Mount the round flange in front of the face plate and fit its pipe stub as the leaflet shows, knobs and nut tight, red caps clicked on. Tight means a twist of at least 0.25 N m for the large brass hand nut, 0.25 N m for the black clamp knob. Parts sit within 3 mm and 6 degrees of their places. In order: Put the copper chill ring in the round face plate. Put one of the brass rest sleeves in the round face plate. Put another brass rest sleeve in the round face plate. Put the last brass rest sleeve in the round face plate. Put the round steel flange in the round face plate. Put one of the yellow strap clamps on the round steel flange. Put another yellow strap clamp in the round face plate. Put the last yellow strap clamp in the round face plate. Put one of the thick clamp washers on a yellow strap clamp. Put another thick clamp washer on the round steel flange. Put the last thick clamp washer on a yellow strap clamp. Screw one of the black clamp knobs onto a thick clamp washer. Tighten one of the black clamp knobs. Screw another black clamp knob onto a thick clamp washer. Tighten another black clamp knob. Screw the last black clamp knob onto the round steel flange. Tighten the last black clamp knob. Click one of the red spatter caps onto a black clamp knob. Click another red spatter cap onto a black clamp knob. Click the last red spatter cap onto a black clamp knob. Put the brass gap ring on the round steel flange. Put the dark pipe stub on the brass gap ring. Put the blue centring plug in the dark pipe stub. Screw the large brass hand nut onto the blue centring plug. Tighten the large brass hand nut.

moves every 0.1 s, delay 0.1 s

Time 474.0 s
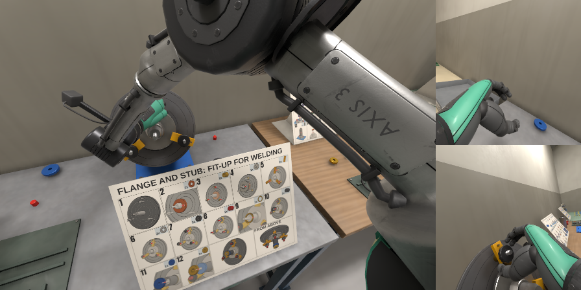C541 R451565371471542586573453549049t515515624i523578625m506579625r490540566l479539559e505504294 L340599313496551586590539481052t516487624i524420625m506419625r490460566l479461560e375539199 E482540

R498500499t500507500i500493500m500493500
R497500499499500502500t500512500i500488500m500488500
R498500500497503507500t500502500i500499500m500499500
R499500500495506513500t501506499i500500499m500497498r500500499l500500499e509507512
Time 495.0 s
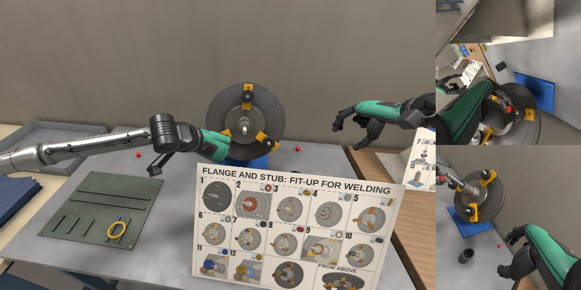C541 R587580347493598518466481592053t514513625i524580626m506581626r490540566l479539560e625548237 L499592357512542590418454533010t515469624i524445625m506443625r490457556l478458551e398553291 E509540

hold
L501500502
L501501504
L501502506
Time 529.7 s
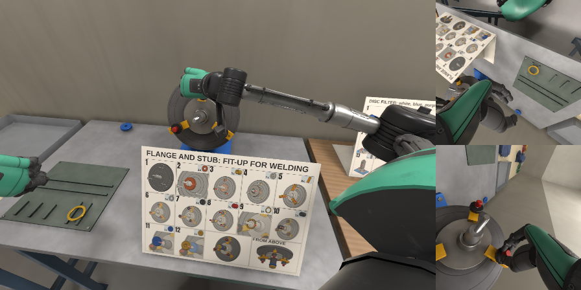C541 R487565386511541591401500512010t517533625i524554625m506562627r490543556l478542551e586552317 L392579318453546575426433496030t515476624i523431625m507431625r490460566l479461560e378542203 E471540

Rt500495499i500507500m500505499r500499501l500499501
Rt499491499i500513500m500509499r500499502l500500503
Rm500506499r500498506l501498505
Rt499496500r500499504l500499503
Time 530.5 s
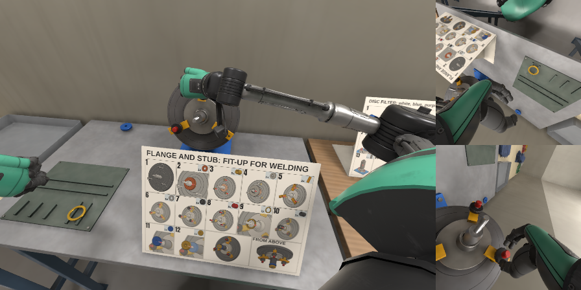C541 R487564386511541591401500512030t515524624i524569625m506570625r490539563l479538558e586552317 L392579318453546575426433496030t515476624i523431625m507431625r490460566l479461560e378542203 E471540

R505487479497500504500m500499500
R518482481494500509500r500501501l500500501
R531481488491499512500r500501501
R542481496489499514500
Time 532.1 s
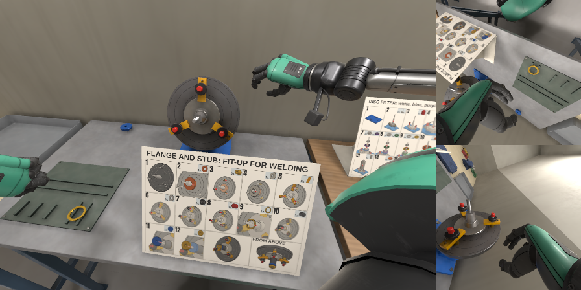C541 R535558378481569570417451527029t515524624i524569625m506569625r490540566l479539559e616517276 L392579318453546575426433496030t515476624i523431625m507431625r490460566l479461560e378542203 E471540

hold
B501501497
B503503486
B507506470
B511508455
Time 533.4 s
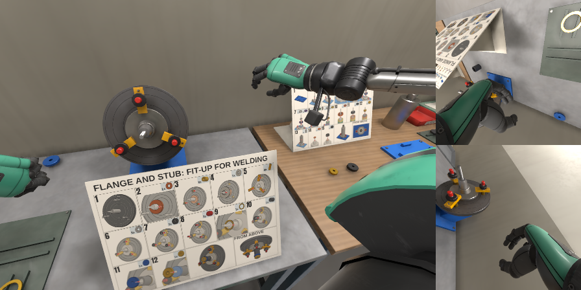C541 R535558378481569570417451527029t515524624i524569625m506569625r490540566l479539559e617517276 L392579318453547575426433496030t515476624i523431625m507431625r490460566l479461560e379542203 E471540

B505504479
hold
hold
hold
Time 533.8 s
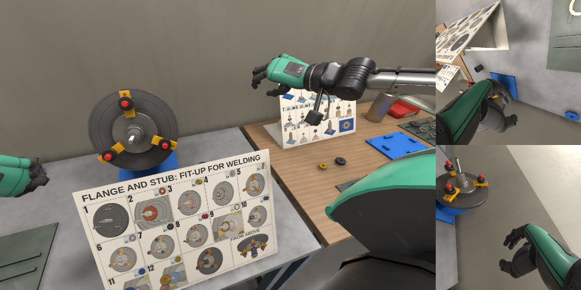C541 R535558378481569570417451527029t515524624i524569625m506569625r490540566l479539559e617517276 L392579318453547575426433496030t515476624i523431625m507431625r490460566l479461560e378542203 E471540

hold
hold
E503500
E519500
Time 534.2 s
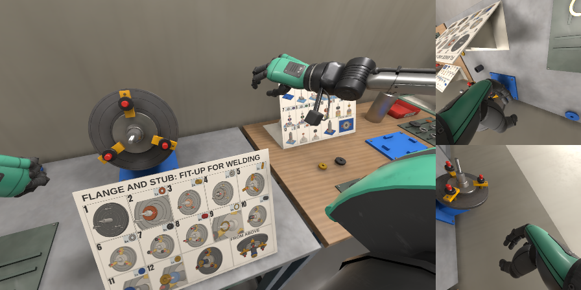C541 R535558377482569570417451527029t515524624i524569625m506569625r490540566l479539559e617517275 L392579318453546575426433496030t515476624i523431625m507431625r490460566l479461560e378542203 E471540

E548500
E583499
E611499
E624499
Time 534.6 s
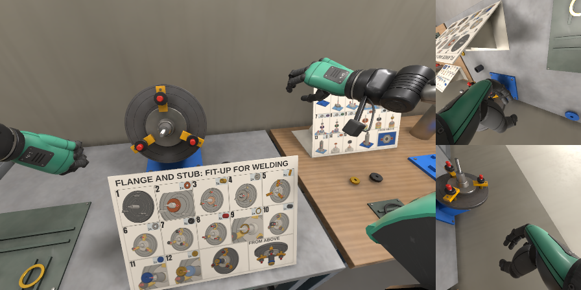C541 R574558363501569572427451548029t515524624i524569625m506569625r490540566l479539559e625517242 L420579345476546585428433516030t515476624i523431625m507431625r490460566l479461560e376542237 E487540

E619499
E596499
E561500
hold
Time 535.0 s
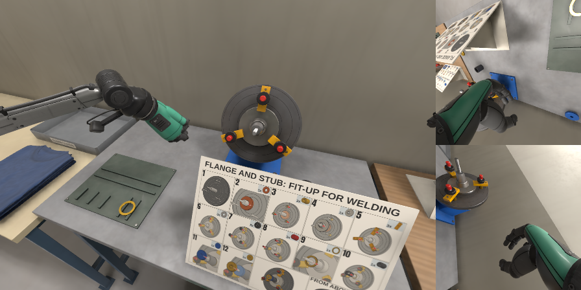C541 R622558322530569566453451573029t515524624i524569625m506569625r490540566l479539559e620517191 L474579367512546588440433544030t515476624i523431625m507431625r490460566l479461560e390542286 E510540

hold
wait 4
Li500499500
Lt500504501i500494502m499504498
Lt500515502i498482503m498516487
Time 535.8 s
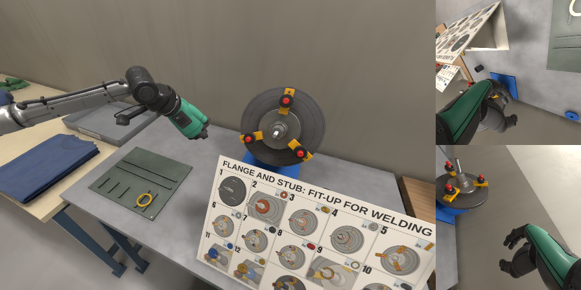C541 R628558313534569563458451576029t515524624i524569625m506569625r490540566l479539559e617517183 L483579368518546587443433548030t515476624i523430625m507431625r490460566l479461560e394542294 E514540

Lt500527501i496474501m499525467
Lt500530498i495472497m500518463
Lt501521496i494482495m501507468
Lm501502485
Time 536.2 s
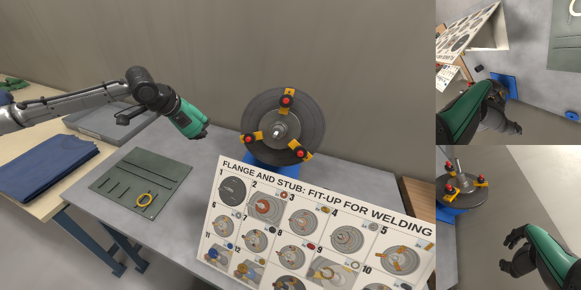C541 R628558313534569563458451576029t515524624i524569625m506569625r490540566l479539559e617517183 L483579368518546587443433548063t515506625i519399626m505456587r490460566l479461560e394542294 E514540

Lt500504499m501501494
Lm500500496
Lm500499497
hold
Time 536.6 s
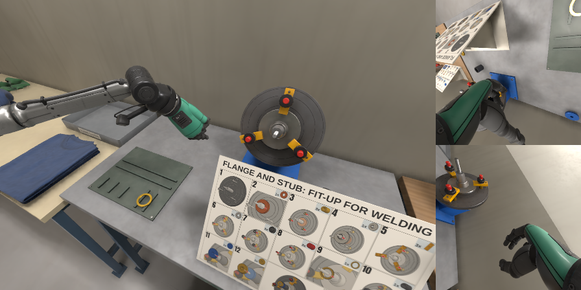C541 R628558313534569563458451576029t515524624i524569625m506569625r490540566l479539559e617517183 L483579368518546587443433548070t515513623i516398625m506457575r490460566l479461560e394542294 E514540

L500499500500500501500t500497501i499502500
L500498500497502504500t500492501i499508500
L499497499494504508500t500489501i500510500
L498498498491505512500t500489500i500508499
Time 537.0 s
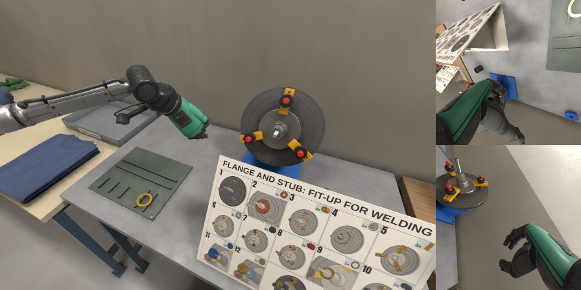C541 R628558313534569563458451576029t515524624i524569625m506569625r490540566l479539559e617517183 L483579368517549585447432550061t515506624i515406626m506456574r490460566l479461560e396541296 E514540

L496500497490505514500t500489500i500502499
L494504496489506515500t500494500i500503500
L492506494489506515500t500496500i500505500
L491507493489506515500t500490500i500512500m500500498r500500498l500499498
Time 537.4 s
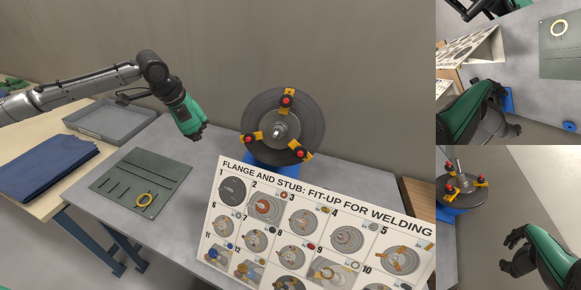C541 R628558313534569563458451576029t515524624i524569625m506569625r490540566l479539559e617517183 L481581366513564576465432564046t515495624i515412625m506456574r490460566l479461560e402540301 E514540

L489509492489506515500t500499500i500499500m500501500r500500501l500499500
L488511490489505515500i500496500m500500501r500500501
L486512489490505516500m500500501l500500501
L485514489490506516500
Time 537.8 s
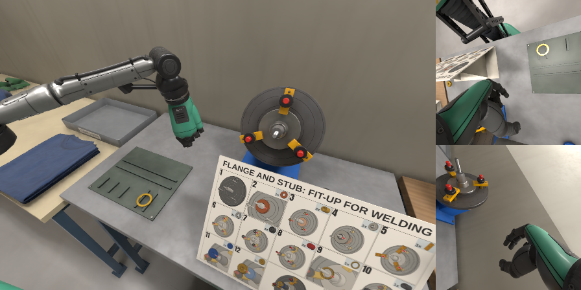C541 R628558313534569563458451576029t515524624i524569625m506569625r490540566l479539559e617517183 L476585362503577564485437576043t515493624i515413625m506457574r490460566l478460559e407539305 E514540

L482516488489506515500
L480518486489505515500
L477520485489506515500
L473523484489506515500
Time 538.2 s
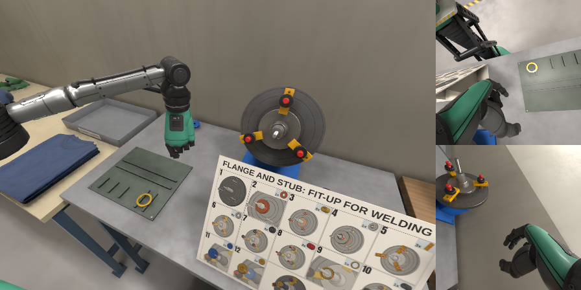C541 R628558313534569563458451576029t515524624i524569625m506569625r490540566l479539559e617517183 L467593356490585552505449586044t515494624i515413625m506457574r490460566l478461560e410540306 E514540

L470525483489506515500e499503499
L466528481489506515500
L464529480489507515500
L465533481489507515500e496505497
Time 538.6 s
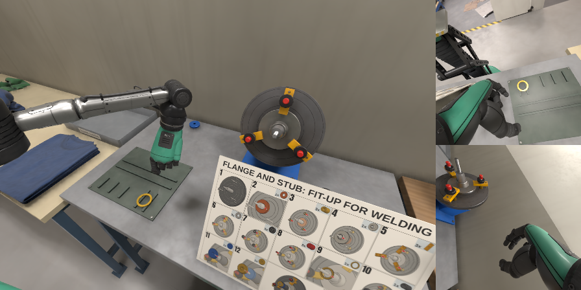C541 R628558313534569563458451576029t515524624i524569625m506569625r490540566l479539559e617517183 L454604348476589539523466591044t515494624i515413625m506457574r490460566l478461560e408543305 E514540

L470534484489507514500e503502502
L477536487490506514500e512502507
L483536490490506514500e519506510
L489531494492505512500e522507511
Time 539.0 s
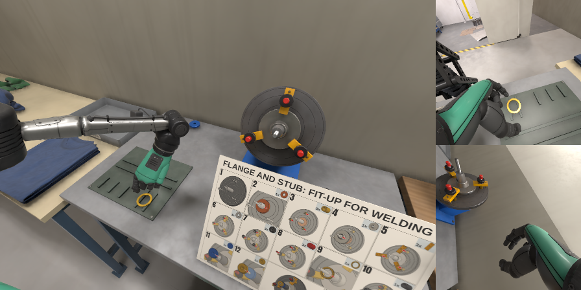C541 R628558313534569563458451576029t515524624i524569625m506569625r490540566l479539559e617517183 L441619342461587529537487592044t515494624i515413625m506457574r490460566l478461560e412544307 E514540

L494525497494504509500e521507510
L498518499496503506500e517506507
L500513499497502503500e512506504
L500507499
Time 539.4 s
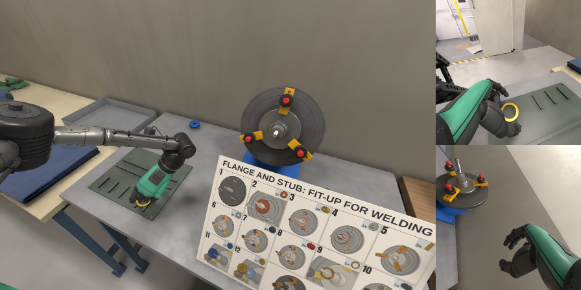C541 R628558313534569563458451576029t515524624i524569625m506569625r490540566l479539559e617517183 L438628340452584524543499590044t515494624i515413625m506457574r490460566l478461560e418546310 E514540

L500503500500500501500
hold
L500500500500500500500
hold
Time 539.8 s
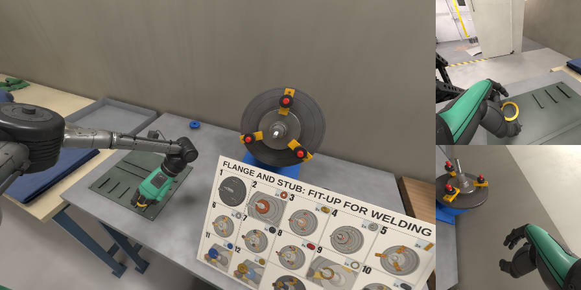C541 R628558313534569563458451576029t515524624i524569625m506569625r490540566l479539559e617517183 L439630340451584523543500590044t515494624i515413625m506457574r490460566l478461560e420548310 E514540

hold
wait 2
L501499500
hold
hold
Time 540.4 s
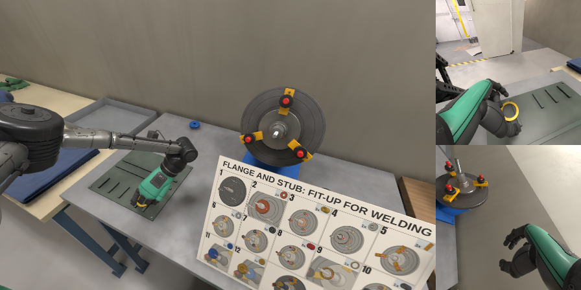C541 R628558313534569563458451576029t515524624i524569625m506569625r490540566l479539559e617517183 L439630340451584523543500590044t515494624i515413625m506457574r490460566l478461560e420548310 E514540

hold
L498506497
L497512494
L497516495
L499515498
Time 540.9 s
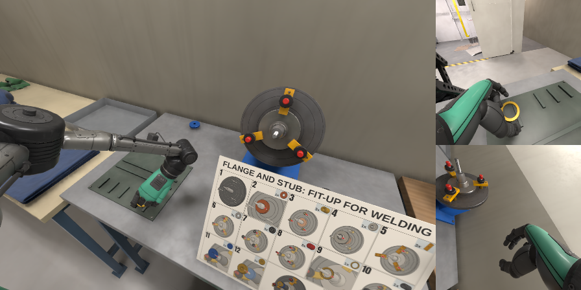C541 R628558313534569563458451576029t515524624i524569625m506569625r490540566l479539559e617517183 L438632339451584523543500590044t515494624i515413625m506457574r490460566l478461560e420549310 E514540

L500511500
L500506500
hold
hold
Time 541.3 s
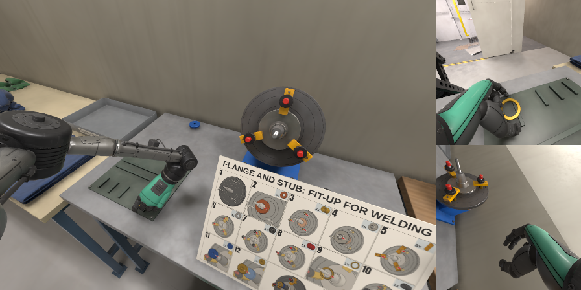C541 R628558313534569563458451576029t515524624i524569625m506569625r490540566l479539559e617517183 L438637339451584523543500590044t516493624i515413625m506457574r490460566l478461560e421551310 E514540

hold
Lt499496500i500503500
Lt499494500i500509500
Li500505500
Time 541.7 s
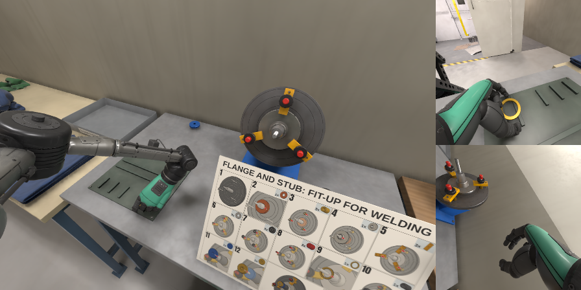C541 R628558313534569563458451576029t515524624i524569625m506569625r490540566l479539559e617517183 L438637339451584524543500590042t516493624i515415625m506457574r490460566l478461560e421551310 E514540

Lt499495500i500505500
Lt499495500i500504500
hold
Lt499496500
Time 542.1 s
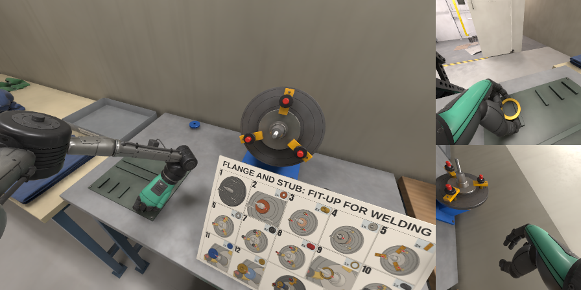C541 R628558313534569563458451576029t515524624i524569625m506569625r490540566l479539559e617517183 L438637339451584524543500590033t516487624i515422625m506457574r490460566l478461560e421551310 E514540

Lt499496500
Li500505500m500500499r500500499
Lt499492499i501509499m500500497r500500497l501500497
hold
Lt499491499i500508499m500500497r500500497
Lt499492499m500500497r500500497l500500498
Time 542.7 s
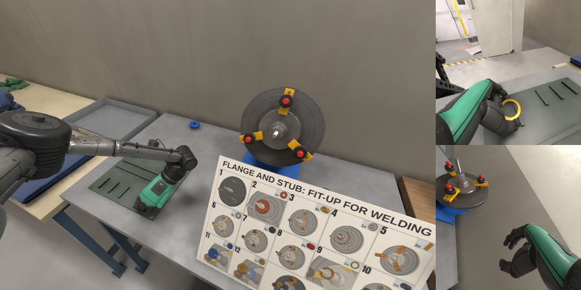C541 R628558313534569563458451576029t515524624i524569625m506569625r490540566l479539559e617517183 L438637339451584524543500590030t517486624i515425625m506456572r490460563l479461557e421551310 E514540

Li500507499m500500497r500500497l500500498
Lt499494500i500505500m500500497r500500497l500500498
L500500500t499496500i500503500m500500497r500499498l500499498
L500497500t499497500m500500499r499499500l500499500
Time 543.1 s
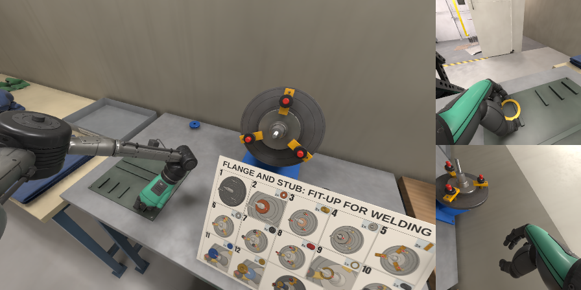C541 R628558313534569563458451576029t515524624i524569625m506569625r490540566l479539559e617517183 L438637339451584523543500590030t516485624i515425626m506456568r490460560l479460554e421551310 E514540

L500493500500500499500i500502500m500500502r499499501
L501486500501499498500t500498500m500500503r500500502l500501502
L503479500502497497500m500500503r500500502l501501502
L508469500505495494500m500500502r500500502l501501502
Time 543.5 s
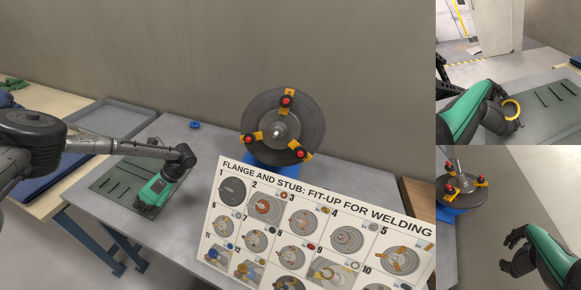C541 R628558313534569563458451576029t515524624i524569625m506569625r490540566l479539559e617517183 L438633339452585524542499591031t515486624i515424626m506456569r490459561l478460556e418549309 E514540

L514461500507494491500t500498500i500502500m500500502r500500502
L521455500508493489500m500500502l500500501e482477494
L526453500509493488500r500500501l500500501e486477495
L529453500509493488500r500500501e490479496
